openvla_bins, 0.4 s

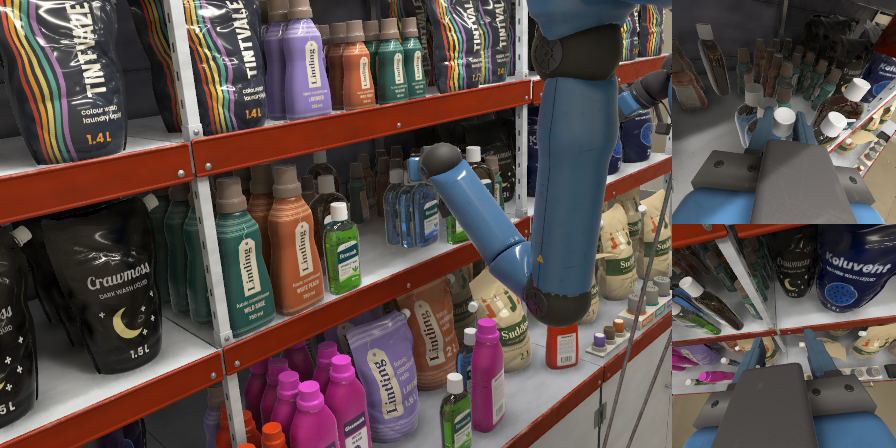R 599 -218 1418, -50 46 73, 71 -26 65, 57. L 193 -112 1340, -1 -1 100, 100 -8 1, 31. Base. Camera 810, -8 -96 -28

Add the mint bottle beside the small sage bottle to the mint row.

128 128 128 128 128 128 153 129 134 130 128 128 128 145 128 128 128
